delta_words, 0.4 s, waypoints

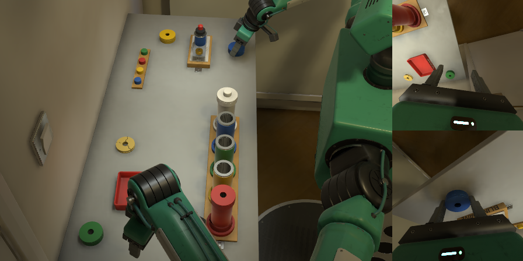R 154 1067 1302, -31 94 15, -45 0 -89, 58. L -99 874 455, -15 99 8, -48 0 -88, 71. Camera 1085, 1 76 65, 100 -1 0

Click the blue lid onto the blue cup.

R left 4 up 25 near 7 tipaway 0 close 8 L right 0
